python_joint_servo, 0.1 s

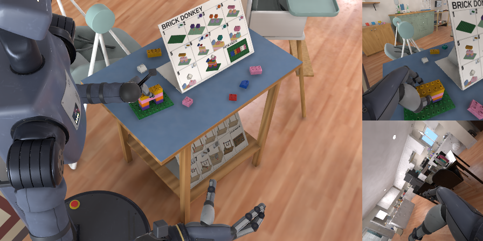R joints -4 24 31 131 65 -48 73, 490 -324 1154, 60 80 8, 80 -60 -5, 96, tips 15 -12 123, 21 106 124, 4 106 125, -13 107 122, -28 104 102. L joints -24 13 -8 126 -40 -100 130, 312 362 795, 47 23 -85, 42 -91 -1, 15, tips 19 -24 124, 17 -64 125, 7 -45 63, -11 -42 55, -22 -42 51. Torso joints 718. Base. Camera 330 -738 1936, 6 63 -77, 99 -11 -1
right.servo_j([-0.065, 0.424, 0.542, 2.281, 1.136, -0.844, 1.270])
right.gripper.move(0.096)
right.move_thumb(0.015, -0.012, 0.123)
right.move_index(0.021, 0.106, 0.124)
right.move_middle(0.004, 0.106, 0.125)
right.move_ring(-0.013, 0.107, 0.122)
right.move_little(-0.028, 0.104, 0.102)
left.servo_j([-0.423, 0.219, -0.142, 2.202, -0.699, -1.747, 2.272])
left.gripper.move(0.015)
left.move_thumb(0.019, -0.024, 0.124)
left.move_index(0.017, -0.064, 0.125)
left.move_middle(0.007, -0.045, 0.063)
left.move_ring(-0.011, -0.042, 0.055)
left.move_little(-0.022, -0.042, 0.051)
torso.move(0.718)
base.move(0.000, 0.000, 0.000)

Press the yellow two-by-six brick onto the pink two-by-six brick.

right.servo_j([-0.048, 0.427, 0.530, 2.285, 1.113, -0.854, 1.291])
left.servo_j([-0.416, 0.217, -0.131, 2.202, -0.688, -1.747, 2.260])
left.gripper.move(0.000)
left.move_thumb(0.019, -0.059, 0.111)
left.move_index(0.021, -0.031, 0.109)
left.move_middle(0.007, -0.044, 0.063)
left.move_ring(-0.011, -0.043, 0.056)
left.move_little(-0.021, -0.041, 0.051)
torso.move(0.715)
base.move(0.000, 0.000, -0.001)
